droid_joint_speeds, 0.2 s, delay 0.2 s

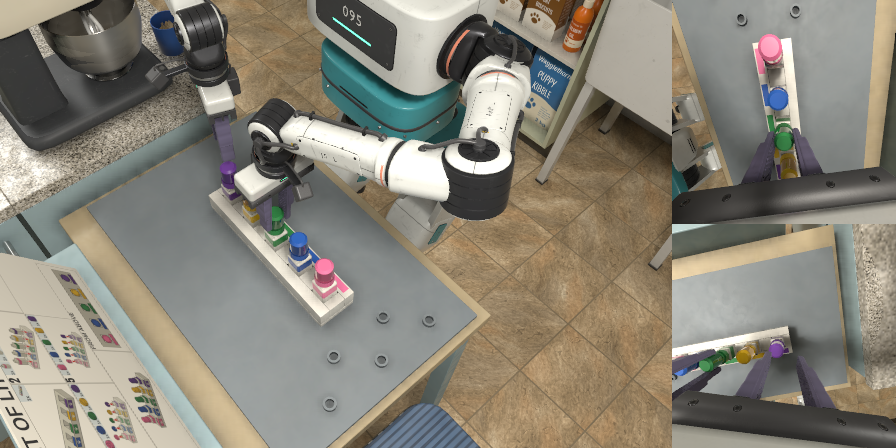R joints 111 26 -101 107 -72 84 98, 400 -68 188, 0 0 -100, -34 -94 0, 46. L joints 108 34 -107 111 103 -73 -17, 411 96 136, 0 -11 -99, 100 0 0, 31. Torso joints 327. Base. Camera 745 640 1019, -38 -43 -82, -76 66 1

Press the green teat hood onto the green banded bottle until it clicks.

[0.00, 0.01, 0.00, 0.00, 0.00, 0.00, -0.01, 0.64, -0.01, -0.02, 0.00, -0.01, -0.01, 0.01, 0.01, 0.83, 0.000, 0.000, 0.000, 0.00]
